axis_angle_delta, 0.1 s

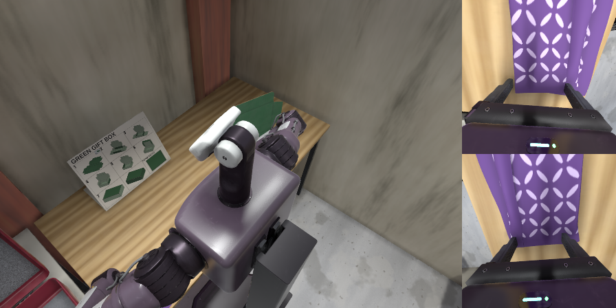R 287 -297 795, -1 0 -100, 100 1 -1, 93. L 281 286 794, -2 0 -100, -100 -1 2, 108. Base. Camera -177 302 2073, 40 -50 -77, -77 -64 1

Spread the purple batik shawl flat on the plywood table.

right position: -0.1 -0.1 -0.1; rotation: -0.66 0.67 -0.33 0.3; gripper: 9.5
left position: -0.2 0.1 0.1; rotation: 0.13 -0.98 -0.15 1.2; gripper: 10.8
base: 0.0 0.0 0.0
